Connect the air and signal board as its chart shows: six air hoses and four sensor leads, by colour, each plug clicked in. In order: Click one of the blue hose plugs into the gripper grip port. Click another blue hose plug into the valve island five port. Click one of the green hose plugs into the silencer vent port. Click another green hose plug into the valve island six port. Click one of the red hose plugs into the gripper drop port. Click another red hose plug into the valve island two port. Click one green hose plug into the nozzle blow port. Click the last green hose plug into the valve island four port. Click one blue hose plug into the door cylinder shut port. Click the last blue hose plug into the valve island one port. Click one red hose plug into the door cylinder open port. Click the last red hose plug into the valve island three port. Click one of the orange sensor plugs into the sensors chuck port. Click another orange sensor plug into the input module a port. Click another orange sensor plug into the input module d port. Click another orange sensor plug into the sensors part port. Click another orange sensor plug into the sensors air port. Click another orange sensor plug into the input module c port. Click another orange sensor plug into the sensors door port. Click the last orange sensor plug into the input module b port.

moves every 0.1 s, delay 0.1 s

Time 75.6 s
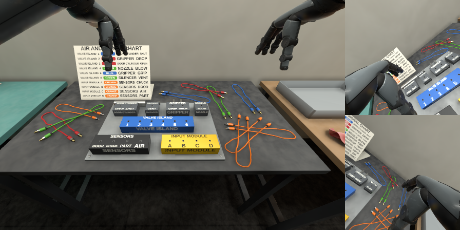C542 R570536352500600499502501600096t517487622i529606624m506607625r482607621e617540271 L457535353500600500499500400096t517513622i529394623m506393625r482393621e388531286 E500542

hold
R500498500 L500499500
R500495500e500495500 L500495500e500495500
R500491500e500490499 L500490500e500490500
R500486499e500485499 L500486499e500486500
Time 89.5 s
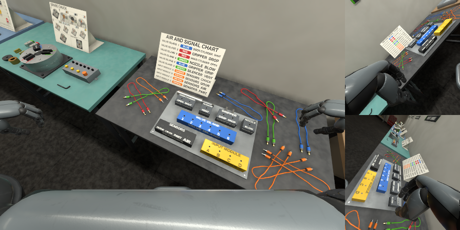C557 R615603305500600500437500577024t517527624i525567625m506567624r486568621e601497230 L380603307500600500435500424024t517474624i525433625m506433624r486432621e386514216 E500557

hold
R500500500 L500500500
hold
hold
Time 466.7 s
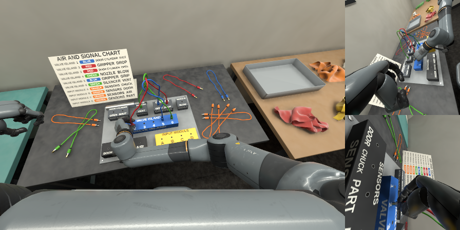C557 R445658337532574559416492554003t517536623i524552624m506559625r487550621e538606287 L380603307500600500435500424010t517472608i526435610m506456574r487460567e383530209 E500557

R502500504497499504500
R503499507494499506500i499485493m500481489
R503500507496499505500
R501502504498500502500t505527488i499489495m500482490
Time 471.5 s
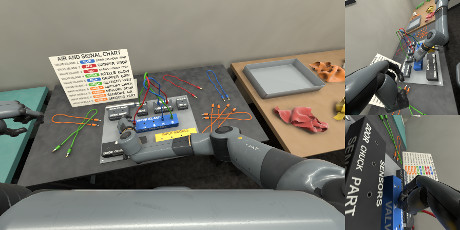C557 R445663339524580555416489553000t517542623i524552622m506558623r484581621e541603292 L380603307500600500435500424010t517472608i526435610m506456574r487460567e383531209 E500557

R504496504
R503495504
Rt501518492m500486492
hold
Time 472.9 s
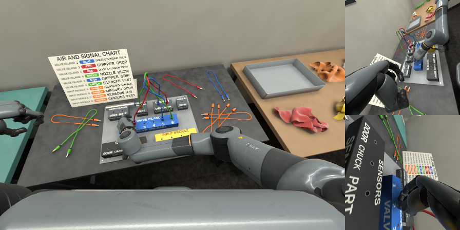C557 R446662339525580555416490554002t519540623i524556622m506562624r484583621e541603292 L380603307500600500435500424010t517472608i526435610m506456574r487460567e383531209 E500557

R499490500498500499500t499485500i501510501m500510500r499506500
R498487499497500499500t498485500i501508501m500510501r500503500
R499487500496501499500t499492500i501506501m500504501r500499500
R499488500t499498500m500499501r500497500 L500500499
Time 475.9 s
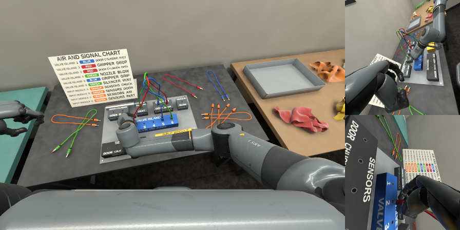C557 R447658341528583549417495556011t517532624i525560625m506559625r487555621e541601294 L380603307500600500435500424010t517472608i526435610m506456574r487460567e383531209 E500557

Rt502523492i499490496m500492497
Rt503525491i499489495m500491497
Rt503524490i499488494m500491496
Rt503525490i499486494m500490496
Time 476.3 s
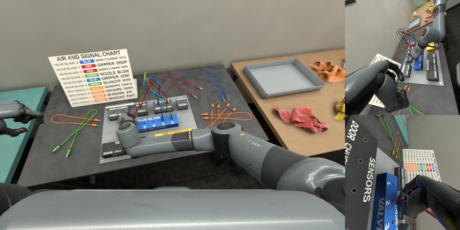C557 R447658341528583549417495556007t517536623i525559624m506559625r487553621e541601294 L380603307500600500435500424010t517472608i526435610m506456574r487460567e383531209 E500557

Rt503524490
hold
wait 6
Rt503519494i499485494m500486493r499507499
Rt504523492
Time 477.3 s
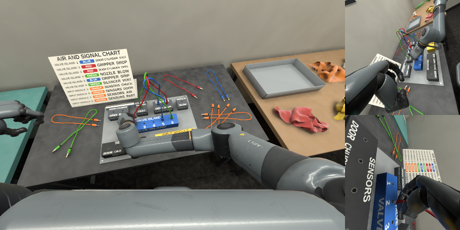C557 R447658341528583549417495556006t517536623i525559624m506559625r487553621e541601294 L380603307500600500435500424010t517472608i526435610m506456574r487460567e383531209 E500557

Rr499507499
Rt504525490i499487494r499509500
Rr499510501 L500500500
Rr499511501
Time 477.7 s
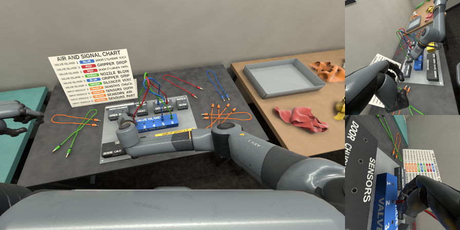C557 R447658341528583549417495556006t517535624i524558624m506558625r486562620e541601294 L380603307500600500435500424010t517472608i526435610m506456574r487460567e383531209 E500557

Rr499511501
hold
hold
R498504499504500495500
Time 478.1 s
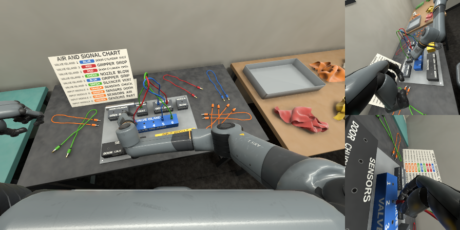C557 R447658341528583549417495556006t517535624i524558623m506558625r485575621e541601294 L380603307500600500435500424010t517472608i526435610m506456574r487460567e383531209 E500557

R497506498507501490500e480494500
R498506500501502493500e484489506
R500507503495502498500e494489509
R503507502497500503500e506495507
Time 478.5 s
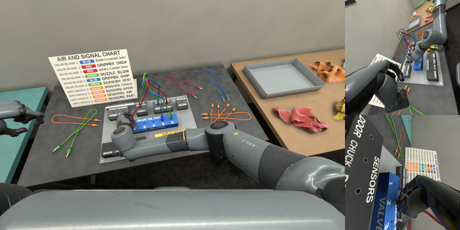C557 R446659341536577552418500557006t516535624i524557623m506558624r485577621e536598295 L380603307500600500435500424010t517472608i526435610m506456574r487460567e383531209 E500557

R505507500503497507500
R504508497507497504500
R502510496509499499500
R499511497506501493500e486499496
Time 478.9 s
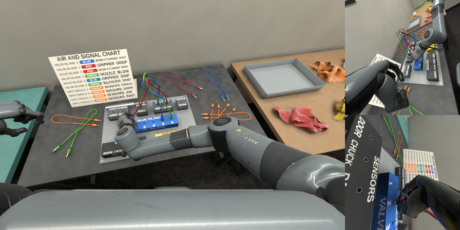C557 R446659341530577556416493554006t516535623i524557623m506558624r485577621e538597297 L380603307500600500435500424010t517472608i526435610m506456574r487460567e383531209 E500557

R498511499501503490500e479496496
R498511502495504491500r500505499
R500511504490504494500
R503510505489502500500
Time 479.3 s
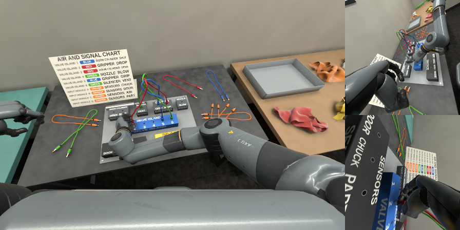C557 R445660341540571558418500557006t513535623i524556622m506558624r485577621e532596296 L380603307500600500435500424010t517472608i526435610m506456574r487460567e383531210 E500557

R506511505491500506500r500501500e513498508
R508512503496498509500e520500508
R508510501501498509500e519504504
R506511499503499502500
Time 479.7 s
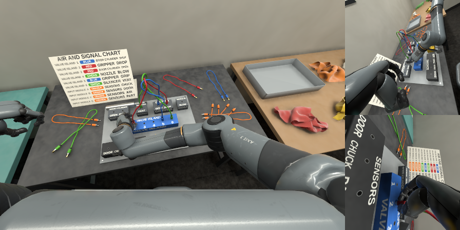C557 R446661341535579551417500556006t513535623i524555622m506558624r484581621e535595298 L380603307500600500435500424010t517472608i526435610m506456574r487460567e383531209 E500557

R503512499504501495500
hold
R503510500499501497500
R503504501e499495503
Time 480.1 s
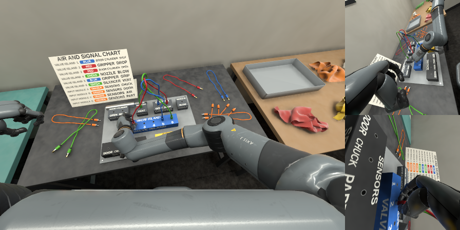C557 R446661341535575556417497556006t513535623i524556622m506559625r484581621e535596297 L380603307500600500435500424010t517472608i526435610m506456574r487460567e383531210 E500557

R502499501e500493506
R502498501
R502499501500500500500
hold
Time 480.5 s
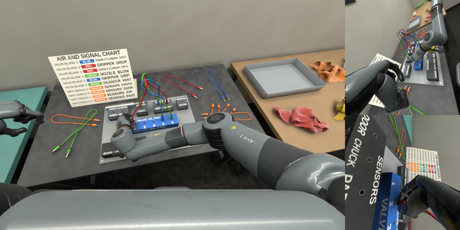C557 R446661340536576554417499556006t514535623i524556622m506559625r484581621e535594298 L380603307500600500435500424010t517472608i526435610m506456574r487460567e383531208 E500557

hold
Rt505519493i499491496m500490495 L496512517500510500500i500501499
R501499500t501506498i500497499m500496498 L491525534499520500500t501497499i500503499r500500499
R499499501t499499500i500500499m500501500r500501500 L488530543499523500500t500498500i500501500
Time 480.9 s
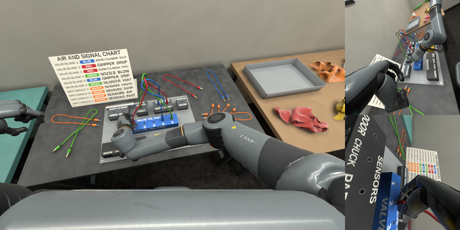C557 R446661341536576554417499556006t515535623i524557623m506559625r484581621e534594299 L379605310500600501430500428009t517472608i526436609m506456574r487460567e380531214 E500557

Rt499498500i500501500m500501500r500502500 L488531542500523500500t501497499i500503499
Rt500499500i500502500m500502500r500503500 L489533534500523501500t499500500i500499500
R501499499t500499500i500502501m500502500r500503500 L490537524500523501500t500501500
Rt501494500i501507501m500507500r499506500 L493541509501523500500i500499500e504508559
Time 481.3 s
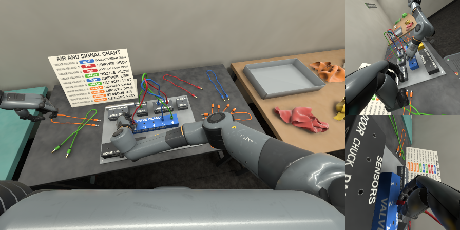C557 R446660341536576554417499556011t514532624i525558623m506561625r484583621e535594298 L374619326501600499410500457006t518469607i525438608m506456574r487460566e374528247 E500557

R499500499t502494500i501510501m500507499r500504500 L495544496501523500500e503519539
R497497495i501512501m500505499r500501500 L497543482500523500500e501522524
R495493491i500505501m500501500r500497500 L499537477500522500500e501518513
R493487487t501499500i500499501r500496500 L500529483501518501500
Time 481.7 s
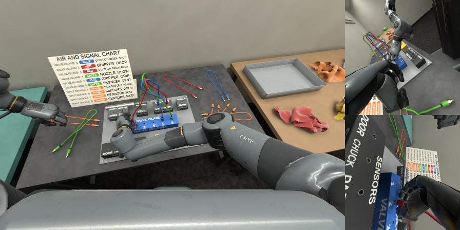C557 R446660340536576554417499556024t516527624i525568624m506568624r484587621e534594298 L372637326501600499400501490008t517471608i525437609m506456574r487460566e375534267 E500557

R490483483r500495500 L501521493501514501500
R487480479r500496500 L500511499500508500500
R486477477r500495500 L500503501
R490473478499501500500r500495500e493493503
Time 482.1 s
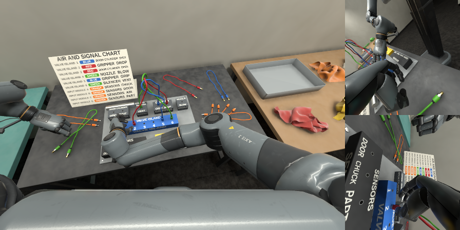C557 R441653333536576554417499556024t517526623i525567625m506567625r484582621e531593297 L371647322500600500401500512008t517471608i525437608m506456574r487460566e375540272 E500557

R498471480498501501500r500495500e499486511
R514471487496502503500r500496500e516492512
R528471496494503504500r500496500e531500510
R538470502492504505500r500495500e541502510
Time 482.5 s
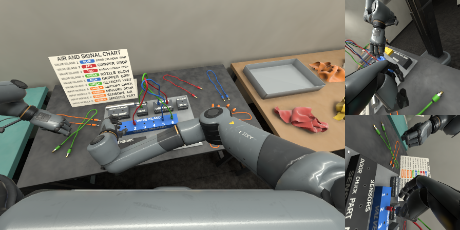C557 R441641325535578551418499557024t517526624i525567625m506567625r485576621e533590301 L371647322500600500401500512008t517471608i525437608m506456574r487460566e376540272 E500557

R543470504492505505500r500495500e545500509
R545472506492505505500r500495500e547498506
R545475506493504505500r500496500 L500500499
R547478508494503504500r500497500
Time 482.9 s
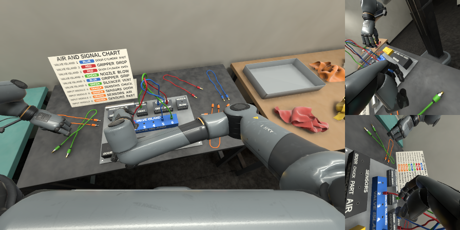C557 R458628325530587540422499562024t517526624i525567625m506567625r485571621e552590304 L371647322500600500401500512008t517471608i525437608m506456574r487460566e376540272 E500557

R549483510495503503500
R550486511495503503500
R551488512496503503500e552490487
R551489511496502502500
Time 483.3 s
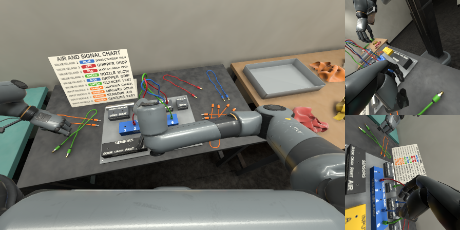C557 R479620329526591532424499565024t517526624i525567625m506567625r486568621e574588301 L371647322500600500401500512008t517471608i525437608m506456574r487460566e376540272 E500557

R550489511496502502500
R550488511496502503500
R550488511496502503500
R550488511496502503500
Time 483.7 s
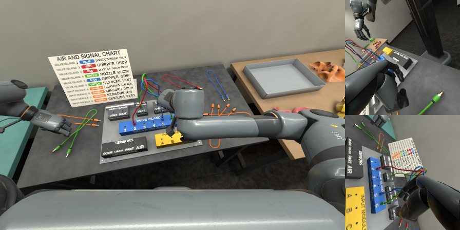C557 R501615333522594525426499567024t517526624i525567625m506567625r486568621e597582292 L371647322500600500401500512008t517471608i525437608m506456574r487460566e376540272 E500557

R550488512496503503500e540468468
R549488511497503502500e535472465
R547489512497502502500e526483464
R540492519497502503500e517487473
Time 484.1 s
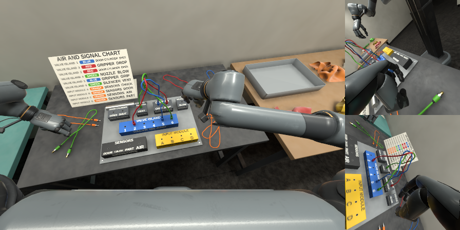C557 R522610338519596520428500570024t517526624i525567625m506567625r486568621e614570277 L371647322500600500401500512008t517471608i525437608m506456574r487460566e376540272 E500557

R533494527497502502500
R524496538497501502500
R517497546498501502500
R518498542498502502500
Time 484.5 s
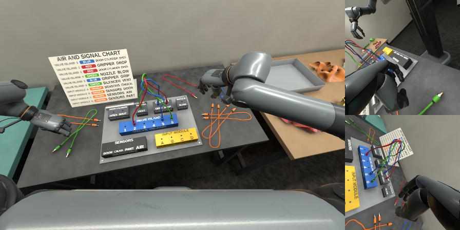C557 R537607349515598515430500571024t517526624i525567625m506567625r486568621e619565271 L371647322500600500401500512008t517471608i525437608m506456574r487460566e375540272 E500557

R524498532
R535497515499501501500
R545497500499501502500
R551497491498501502500
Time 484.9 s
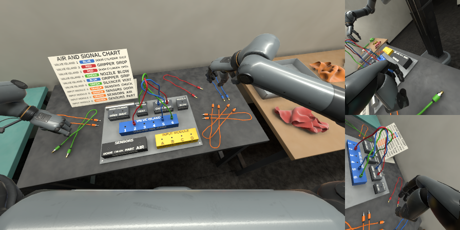C557 R548606362513598512431500572024t517526624i525567625m506567625r486568621e619563272 L371647322500600500401500512008t517471608i525437608m506456574r487460566e376540271 E500557

R552497486498501502500
R550498482498501502500
R548498478498501502500
R547498474497501502500
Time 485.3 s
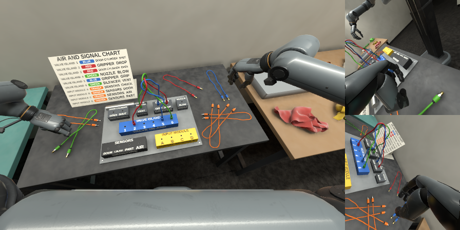C557 R570605357509599509432500573024t517526624i525567625m506567625r486568621e624548257 L371647322500600500401500512008t517471608i525437608m506456574r487460566e375540272 E500557

R546498472497501501500
R542498470497501501500e481439480
R539498467497501502500e480452481
R535497463498502502500
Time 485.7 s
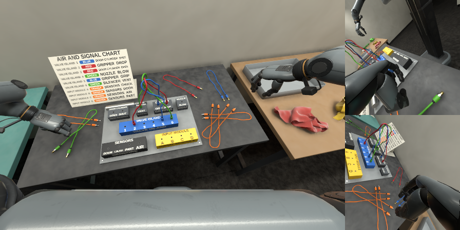C557 R590605344507600506433501574024t517526624i525567625m506567625r486568621e619521245 L371647322500600500401500512008t517471608i525437608m506456574r487460566e376540272 E500557

R531498457498502502500
R528499452497501503500e487484469
R525499450497501503500e491494465
R524500451497501503500e492500463
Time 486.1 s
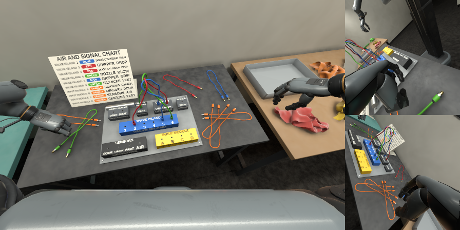C557 R604603326504600504435500576024t517526624i525567625m506567625r486568621e612508233 L371647322500600500401500512008t517471608i525437608m506456574r487460566e376540272 E500557

R523501454496500503500e493505465
R519502464e495508473
R514501476497500502500e498507483
R508501488e500505492
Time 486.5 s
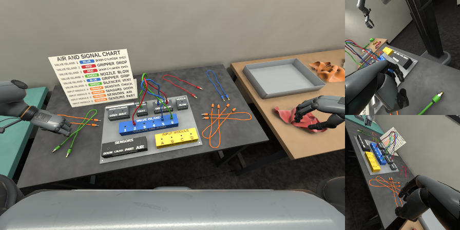C557 R613603308501600502436499577024t517526624i525567625m506567625r486568621e608509219 L371647322500600500401500512008t517471608i525437608m506456574r487460566e376540272 E500557

hold
hold
hold
hold
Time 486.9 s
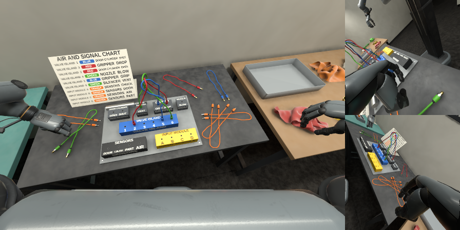C557 R615603304500600500436500577024t517526624i525567625m506567625r486568621e608510216 L371647322500600500401500512008t517471608i525437608m506456574r487460566e376540272 E500557

hold
B504500500
B516500501
B531500501
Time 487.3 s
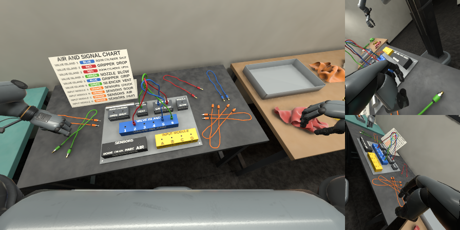C557 R615603305500600500436500577024t517526624i525567625m506567625r486568621e608510217 L371647322500600500401500512008t517471608i525437608m506456574r487460566e376540273 E500557

B544500500
B551500499
B552500499
B546500499
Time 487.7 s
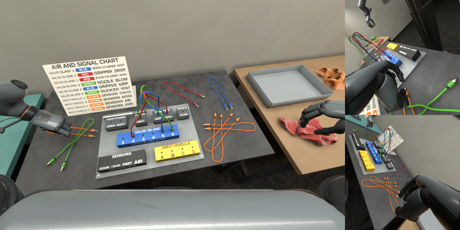C557 R615603304500600500436500577024t517526624i525567625m506567625r486568621e608510213 L371647321500600500401500512008t517471608i525437608m506456574r487460566e376540268 E500557

B534500500
B518500500
hold
hold
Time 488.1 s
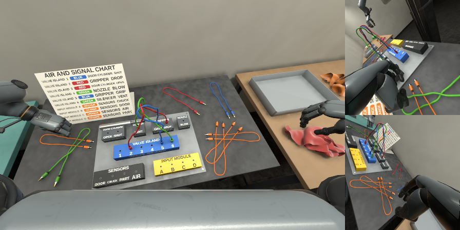C557 R615603304500600499436501577024t517526624i525567625m506567625r486568621e608510215 L371647321500600499401500512008t517471608i525437608m506456574r487460566e376540270 E500557

hold
hold
hold
hold
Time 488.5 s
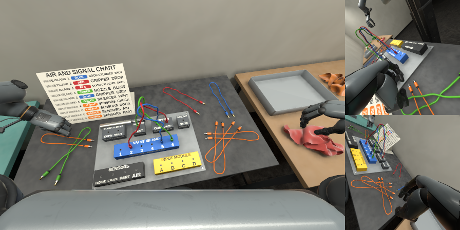C557 R615603304500600500436500577024t517526624i525567625m506567625r486568621e608510217 L371647322500600500401500512008t517471608i525437608m506456574r487460566e376540272 E500557

hold
hold
hold
L500502500
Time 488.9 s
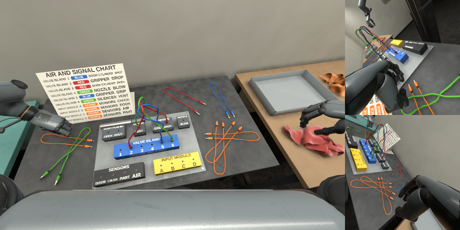C557 R615603304500600500436500577024t517526624i525567625m506567625r486568621e608510217 L371647322500600500401500512008t517471608i525437608m506456574r487460566e376540272 E500557

L498516502
L497529503e502524509
Re500500500 L497535502e502532508
L497533501e503532507
